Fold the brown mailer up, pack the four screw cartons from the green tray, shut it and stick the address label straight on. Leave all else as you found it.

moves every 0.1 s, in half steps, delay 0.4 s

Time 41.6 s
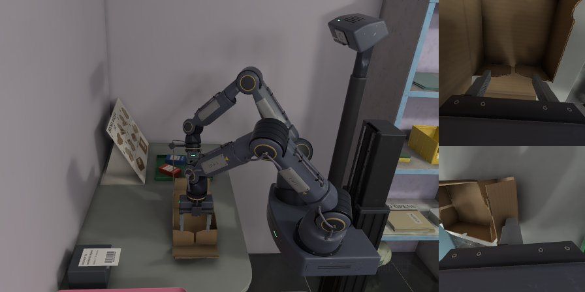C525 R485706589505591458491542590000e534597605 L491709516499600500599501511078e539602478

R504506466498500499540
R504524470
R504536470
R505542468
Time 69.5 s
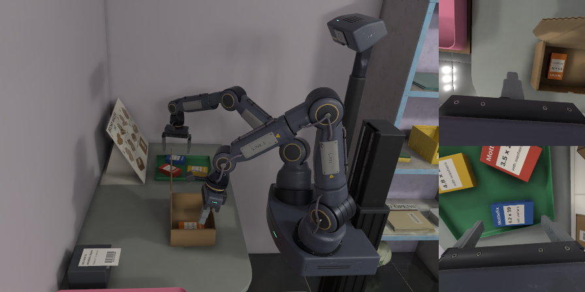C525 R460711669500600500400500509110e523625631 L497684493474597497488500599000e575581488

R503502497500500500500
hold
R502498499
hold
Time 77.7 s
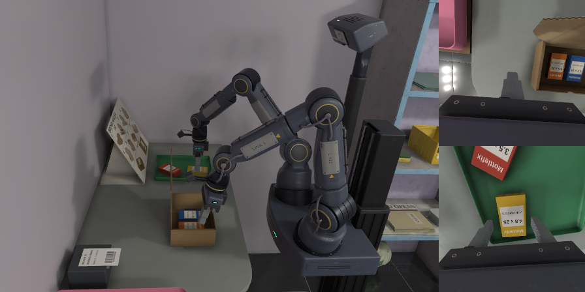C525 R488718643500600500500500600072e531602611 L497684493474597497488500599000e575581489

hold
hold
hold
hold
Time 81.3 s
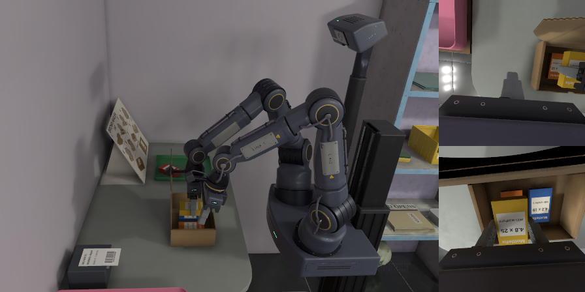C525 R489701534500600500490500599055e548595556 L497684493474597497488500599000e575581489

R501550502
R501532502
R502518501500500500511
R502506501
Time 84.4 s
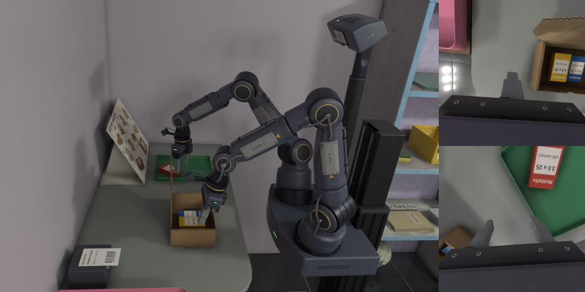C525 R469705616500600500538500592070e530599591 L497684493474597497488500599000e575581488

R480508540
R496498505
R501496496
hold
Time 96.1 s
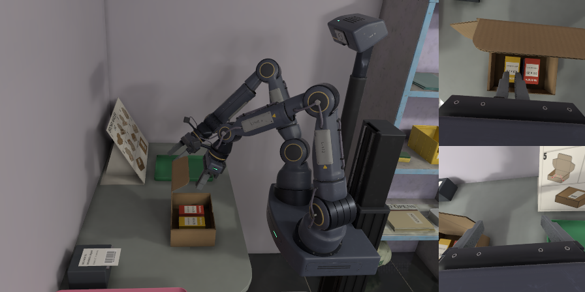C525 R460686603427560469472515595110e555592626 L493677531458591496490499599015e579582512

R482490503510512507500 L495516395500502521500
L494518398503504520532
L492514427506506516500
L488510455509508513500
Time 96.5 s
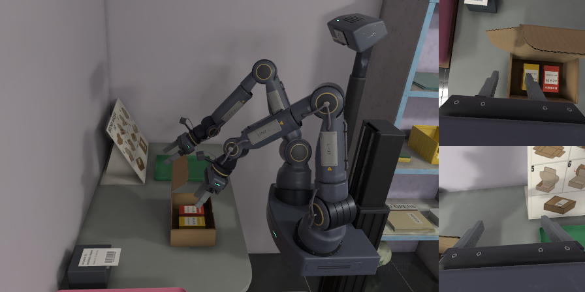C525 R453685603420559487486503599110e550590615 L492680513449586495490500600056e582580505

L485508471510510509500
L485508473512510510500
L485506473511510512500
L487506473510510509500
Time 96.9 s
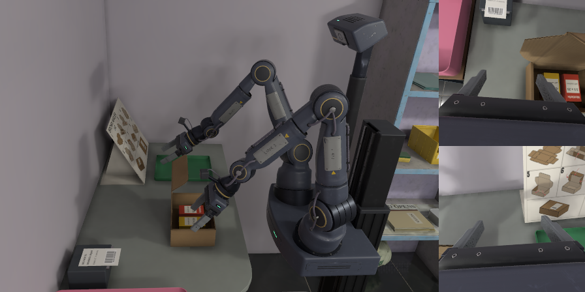C525 R451684603418557491489500599110e548589608 L490683495438579499494496600096e580579495

L470504467511510513512
L438504453510508524500e454534429
L422504451505502526514e438532468
L435500467495490519500e445514532
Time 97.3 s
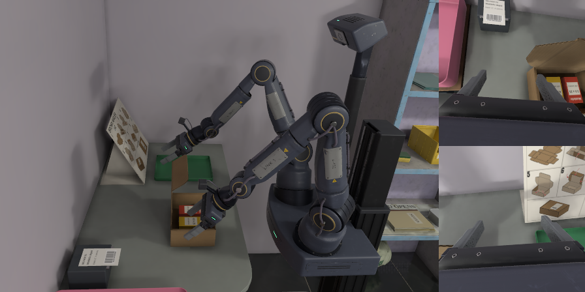C525 R451684603418557491489500599110e548589608 L486685489433574510502488599096e575581479

L450492479484478514500e456500583
L458486488476474510500e463496608
L462486487477474508500e466500611
R502498501 L476488489486482506500e479502575
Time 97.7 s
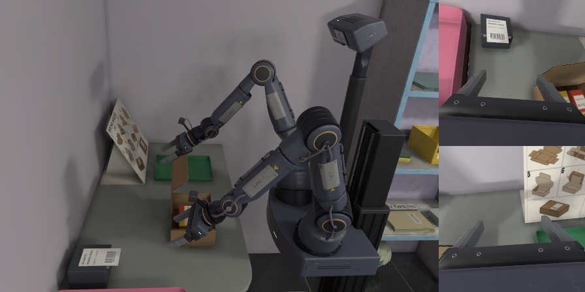C525 R451684603418557491489500599110e548589608 L473686480423562516507484598104e567587466

Le492502535
hold
hold
R504498487 L502500513
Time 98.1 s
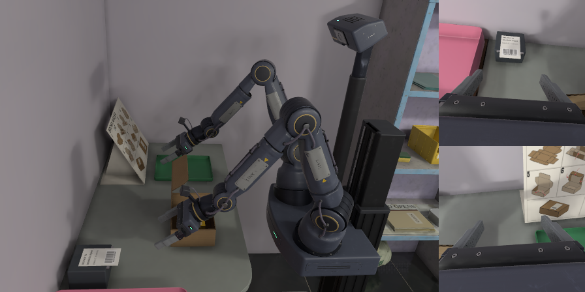C525 R451684603418557491489500599110e548589608 L465684478419558494492499600110e559587484

R507498477e497496468 L503500526
R507498477e495494465 L505498526
R507498483e497496474 L505498518
R509498490e501496482 L509500513
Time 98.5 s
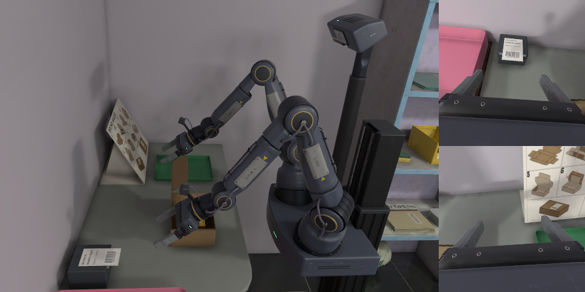C525 R451684603418557491489500599110e548589608 L464684477418557492490500599110e558587488

R515498490e504496487 L513500514500500500500
R518498488500498500500e505496491 L517500515500502500500
R519500485498496499500e505496495 L515500519502504501500
R519502483494492500500e507498506 L515502521504508499500
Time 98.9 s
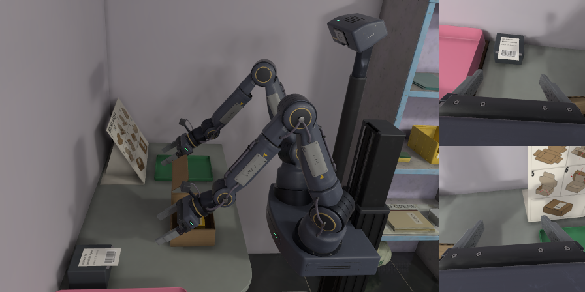C525 R452684600418557491490500599108e548588603 L465684481418557491489500599107e558587493

R521502479492488500500 L516504525506510500500
R520504474490486499500 L517506528510514501500
R520506474490486499500 L517508530510516501500
R520506474490486499500 L515508529510514501500
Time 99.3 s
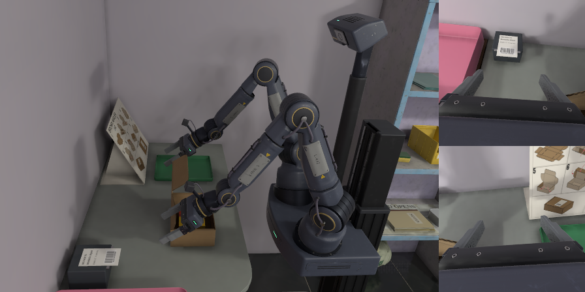C525 R456684599419557489488501599108e549587602 L468684483418557493491499600107e560586492

R522506473490484499500 L515504529510514503500
R523504471492486500500 L516502532510514503500
R521502471494488500500 L516502532508512500500
R519500470496492499500 L514500531
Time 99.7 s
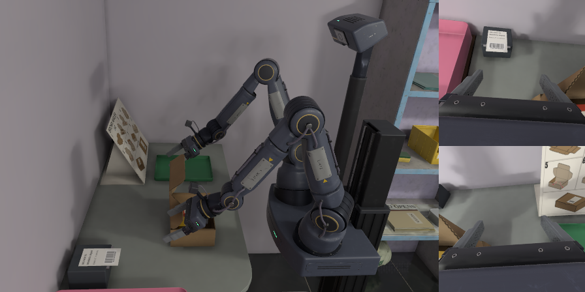C525 R459685595421556477478509597109e551587607 L471686488418557506501492600109e561586483

R518498474498498499500 L513498529502502501500
R516498473 L510498530
R513498475500500500500 L509498526
R521502483498498491500 L519502520502502492500
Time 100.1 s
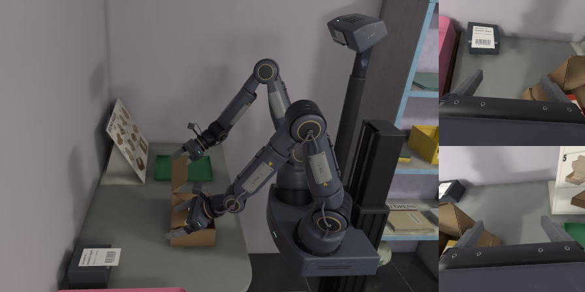C525 R464686589424555466469514594109e551588610 L474687495419556517510486598109e561587477

R534508491498496485500 L531508515504504485500
R545516496498494477500 L544516513507506477500
R551522496497492472500 L549522510508508473500
R551528498499494468500e518502532 L549528510506506471500
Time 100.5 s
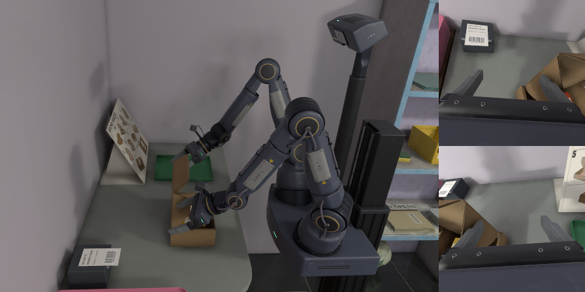C525 R466686584424556466469515594109e552587608 L475687500418555517510485598108e561586481

R548530499501496469500e509502519 L548530507505504468500
R548534501503498468500e498498493 L548534507504502466500
R546540500504498464500e484496468 L546538507504502464500
R544546500505498462500 L544546506505502462500
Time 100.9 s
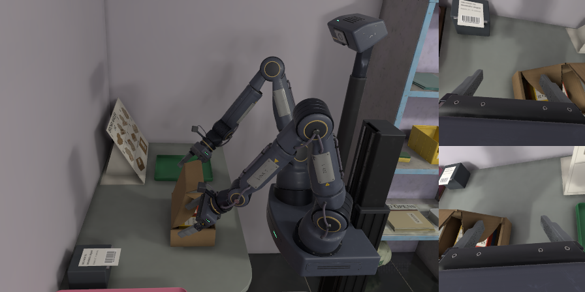C525 R475690584436567463469522593108e556586613 L484690502429567522510479597109e565585476

R541552501505500462500 L540550505504502464500
R533552501506500464500 L534550504504502466500
R527550501505500466500 L528548504502500465500
R516536501505500474500 L516534502501500473500
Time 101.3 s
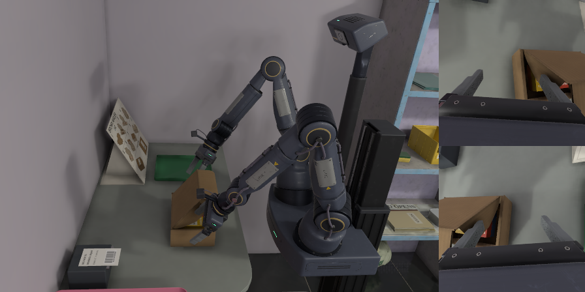C525 R484697585455581463474527593109e557586613 L493698503448581525505473596109e566586469

R508518500 L508516502
R502504513 L505502489
R499496531 L504496470
R494470536501496498500 L505484466
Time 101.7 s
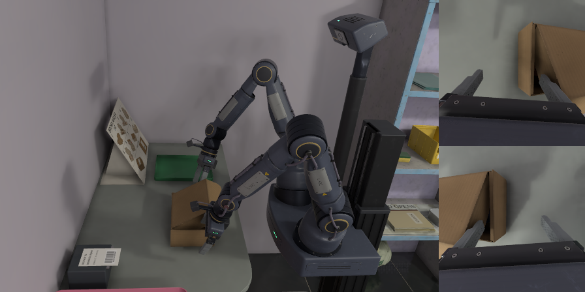C525 R490707585476591465481531593109e548588604 L499708503469591528499470596108e560592463

R487434523499490496500 L503468476
R480424505496482491500 L501456488
R477448493496474486500 L502456494
R472468488494468484500 L502458499
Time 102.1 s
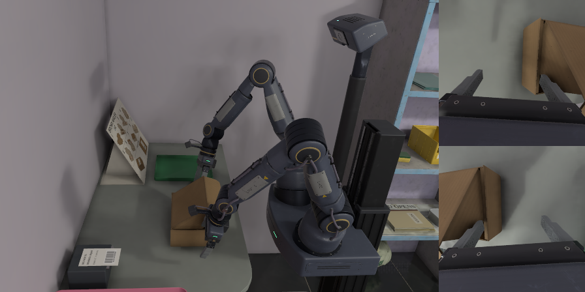C525 R491708589479592466482530594110e546589602 L500708500472592528498470595110e559593460

R471476485492466483500e443528480 L506458500499500502500
R471478485492466483500 L512458501499500504500
R473478486492466483500 L516458502501500504500
R473478486492466483500 L515458504501500504500
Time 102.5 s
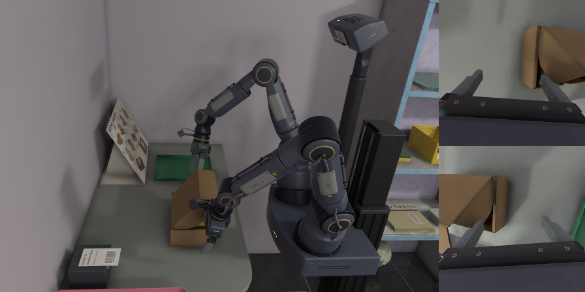C525 R486695590491592461470534589110e549587601 L500700497472592528498470595110e566590458

R473478486492466483500 L515460504499500504500
R473476486492466485500 L515460506498500506500
R474476488492466483500 L517458505
R474476488492468483500 L517458505501502504500
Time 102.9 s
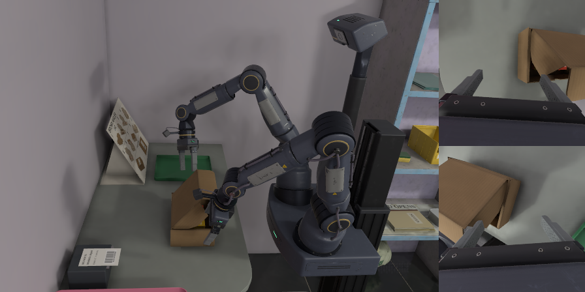C525 R479690587513589457454544577110e537594598 L502691498469591528498470595110e575587459

R472476488492466483500 L515458506500500506500
R479482492493474488500 L512470503
L508486502
R501498498 L504496501
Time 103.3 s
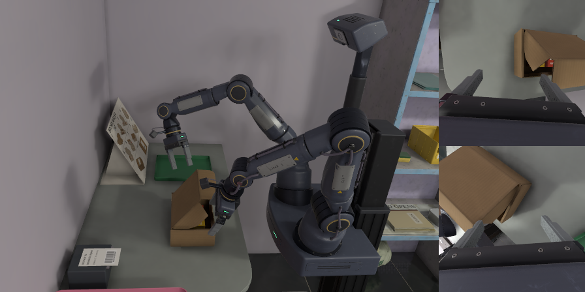C525 R473685584535584458443554562110e526603596 L506682499466590527499471596110e584584460

hold
hold
R502512478 L502500515500502500500
R504530443 L503502540
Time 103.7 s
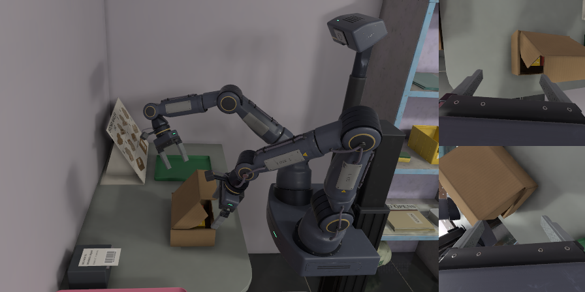C525 R470683583546580461439560551110e517614595 L507677500464589527500471596110e591583461

R506538414 L503504557
R508536405e498506449 L501506561
R511528403 L500506560
R511522403 L498506560
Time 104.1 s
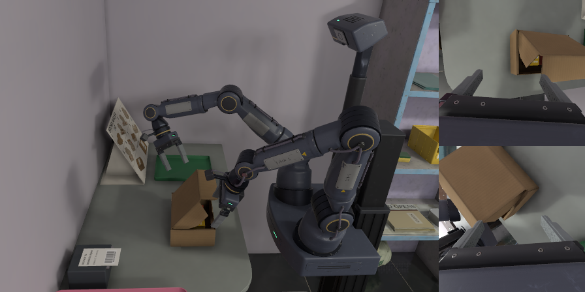C525 R470684580546580461439560551110e517614595 L507677502464589527501471596110e590583461

R511518403 L497506562
R511518403 L495508561
R510522428 L496520545
R505526466 L498540520
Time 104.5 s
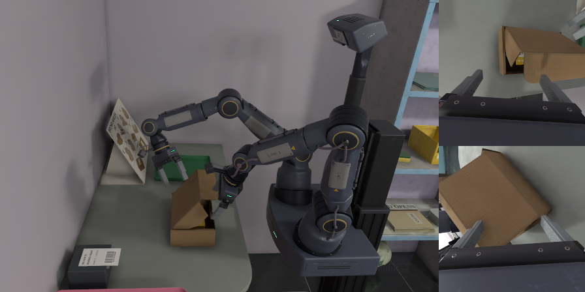C525 R471692560546580461439560551110e517615585 L507679515465589527501471596110e584583463

R502532494 L505558505
R501536502 L508572500
R504530501501502502500e497508489 L506572500
R510518501506502508500 L498566499
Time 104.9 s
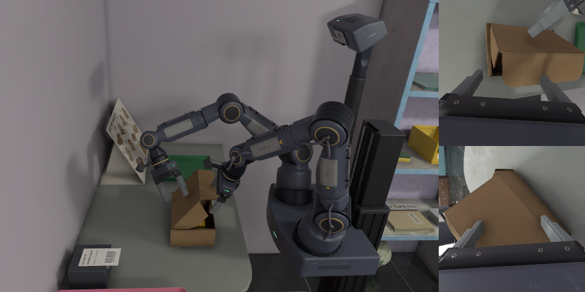C525 R473697542546580461439560551110e517616577 L505683525465589527501471596109e575584468

R511510499508500509500 L490556499
R506508500506500508500 L486542498
R504510499506500508500 L486528498
R504510499506500508500 L492520498
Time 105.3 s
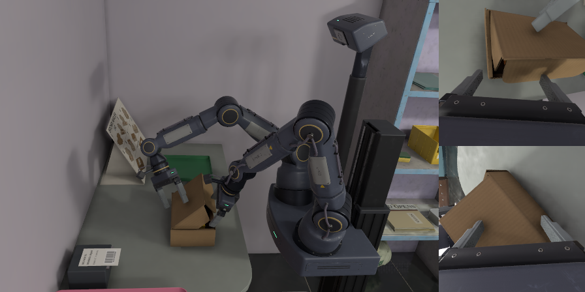C525 R473703542545581462438559552110e515619575 L506697525465589528501471596110e566585473

R504510499506500508500 L501516498
R504512499508500509500 L506514500
R505514497508500509500 L512512501
R505516497510500509500 L516510502
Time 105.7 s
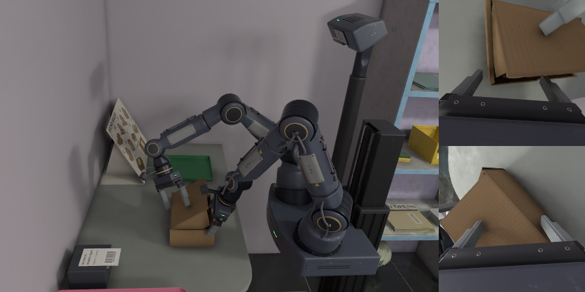C525 R475705542540585465435553555110e518616573 L504706525465589528501471596110e558588480

R505518497508500509500 L529498494
R504522499508500509500 L545482480
R504524499506500508500 L548466462
R503524497506502508500 L541454445
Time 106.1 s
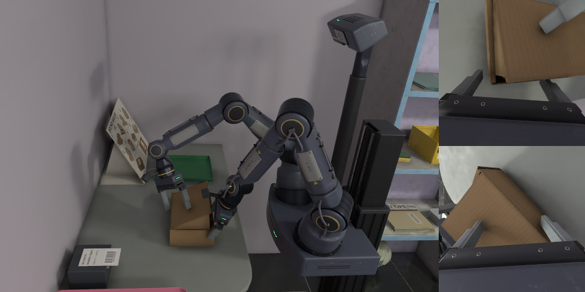C525 R475707542536588469432547556110e520614571 L506709525465589528501471596110e556588484

R503520497505502505500 L522446436
R501516496 L510438434
R499514498503500503500 L499434439504494501500
R498510499 L463442448517480505500
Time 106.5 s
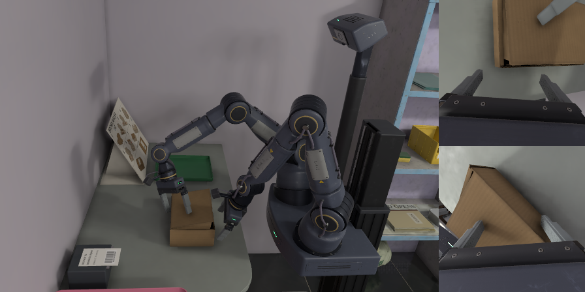C525 R475711542531591474430541558110e521613569 L514705520464589528501471596110e564585482

R498496499 L425456456528464510500
R496458501 L398472465538454513500
R495418503501504502487 L385480472544448515493
R500404508507514504500 L385488472544446515500
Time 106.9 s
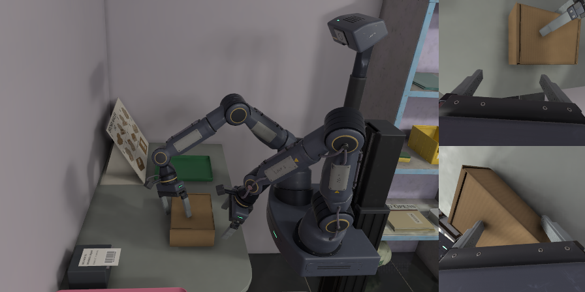C525 R475714541529592476429538559110e521614567 L515692507462588529498468595110e581584461

R503418518513528506468e547452497 L384494469542446514483
R507442527520542510500e554452486 L386504463540448513500
R509462536523554513465e557456481 L390516456539450515466
R510472538527558514500 L397528452535456514500
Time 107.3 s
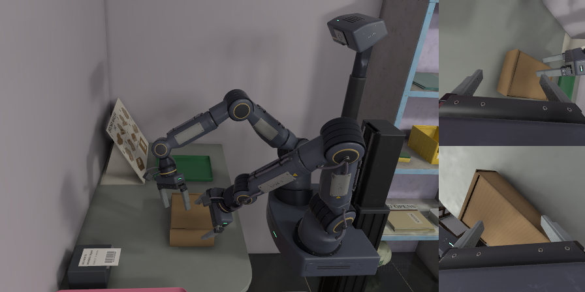C525 R474703542527593476430537561110e524610568 L493686499444575536472442577110e579588453

R509474540527560514472 L400538449534458512460e432596441
R512474539527558514500 L405540448530460511460e438602449
R512476539525554513500 L405544446530460511460e439608458
R508484523514532508500 L407542448530462513460e445606468
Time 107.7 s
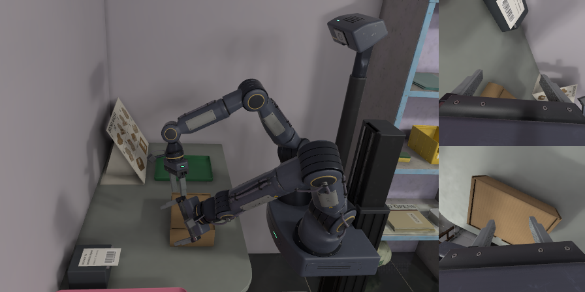C525 R475692547513598483452521585057e535599567 L469688490425558531456421543110e565599444

R504494509506510502500 L418538454528466512500e452596480
L447526473519478507500e469562491
Le485524500
hold
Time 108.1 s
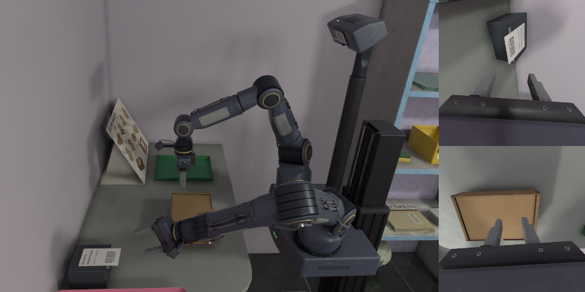C525 R477687555500600499488501599036e547594560 L449697478414547519454412511054e552620433

hold
hold
hold
R501500502 L500498506
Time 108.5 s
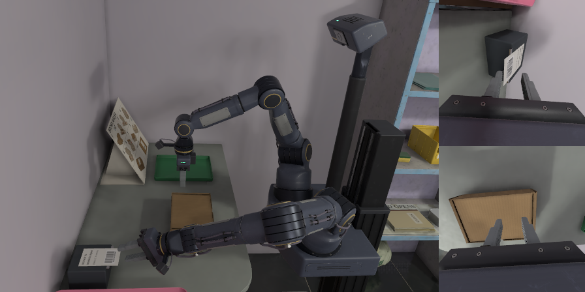C525 R477686555500600500490500600036e548594559 L440702472410541512458409496036e546632430

R501500504
L500498506
hold
hold
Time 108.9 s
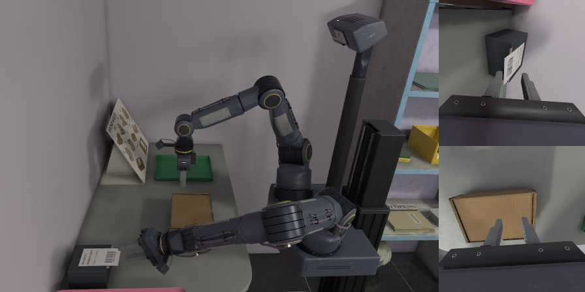C525 R477687555500600500490500599036e548594559 L440702473410541513458409496036e546632430

hold
L489506501500498500500
L477514502
L472514504
L476508506498498499464
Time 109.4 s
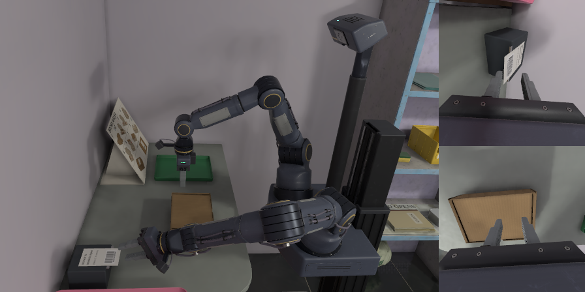C525 R477687556500600500490500599036e548594559 L439702474410541513458409496036e546632430

L484502504
L495498503499500502500
hold
hold
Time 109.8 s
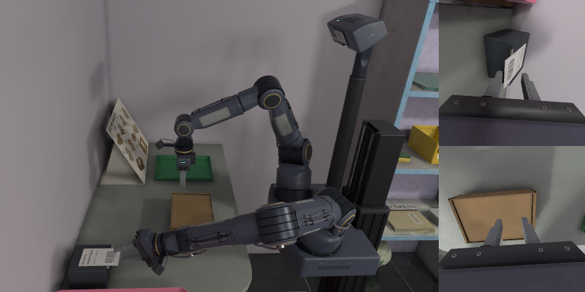C525 R477687556500600500490500599036e548594559 L435704474410541512458409495036e543635432

hold
hold
hold
hold
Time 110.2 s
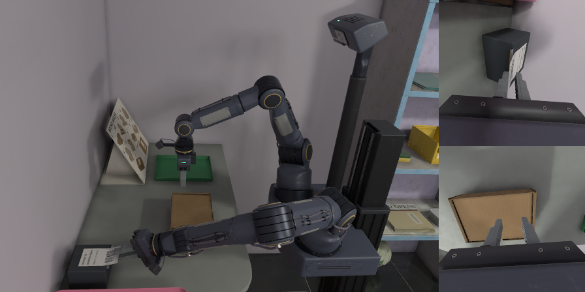C525 R477687555500600500490500599036e548594559 L434705474410541512458409495005e541636433

hold
L500500500
L512496501
L529488506
L546452515
L552420529499500502500
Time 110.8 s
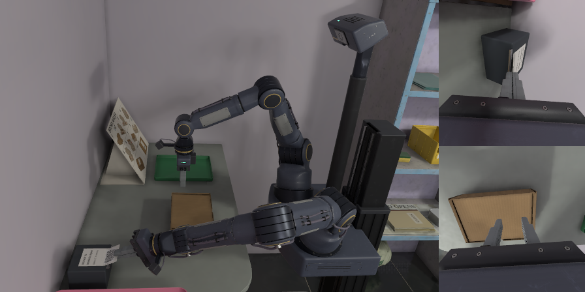C525 R477687556500600500490500599036e548594559 L434704474409541511458409496000e541636433

L560436559499500504500
L570476582500500508500
L575496594499500510500
L576498597499500510500
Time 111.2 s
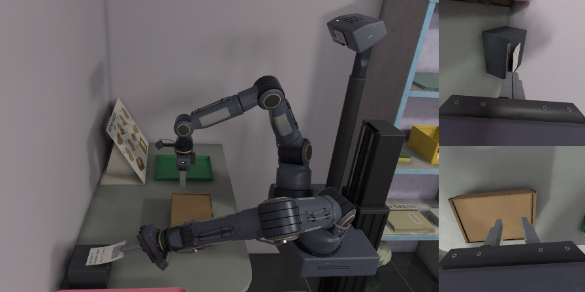C525 R477687555500600500490500599036e548594559 L440698476409541511459409496000e544631432

L578498599500500508500
L580498600500500508500e452524536
L578498597499500510500
L575500594497500510500
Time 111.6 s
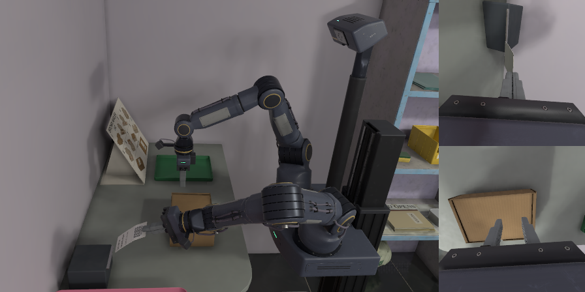C525 R477687556500600500490500599036e548594559 L454693493407536511464407496000e546623436

L576498597497502510500
L575498596500500508500
L576500597500500508500
L578500599499500510500
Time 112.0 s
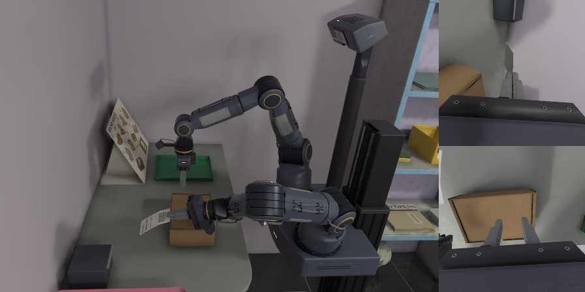C525 R477687556500600500490500599036e548594559 L471693513405529511470405497000e536627444

L577498595499500510500
L574498592499500510500
L545498554
hold
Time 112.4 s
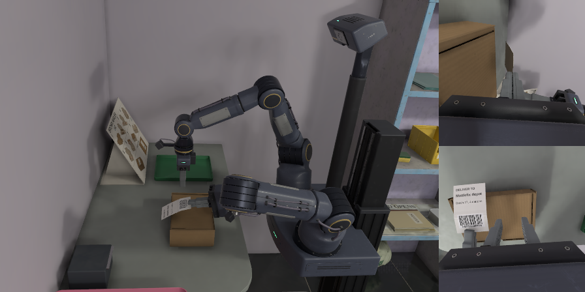C525 R477687556500600500490500599036e548594559 L486693534404524511476403498000e522635463

L502498501
hold
R503502497 L502502501
R504526480 L504518499501500496500
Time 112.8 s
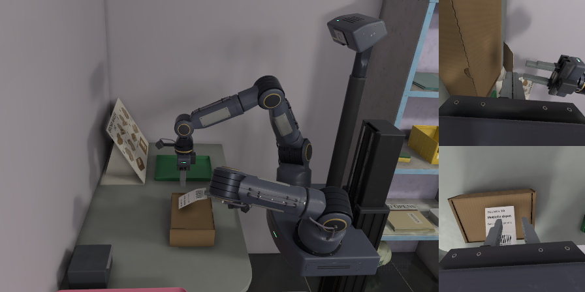C525 R477687556500600500490500599036e548594559 L498693549402519511481402498000e515643488

R507550462 L505536497500500494500
R505562460 L505544497500500492500
R505562468 L505540497500500494500
R504558485 L504530499502500494500e497526497
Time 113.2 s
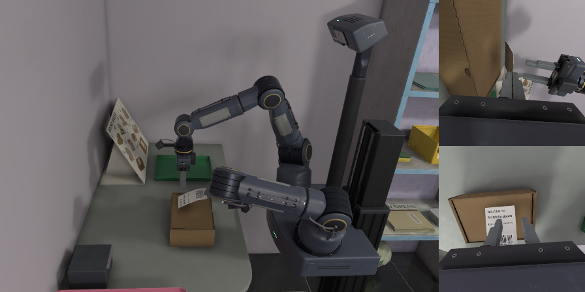C525 R477688555500600500490500599036e548594559 L498693549402519511481402498000e515644488

R504552495 L502522501501500496500e497522495
R502540501 L502512501
R502528501
R502514501
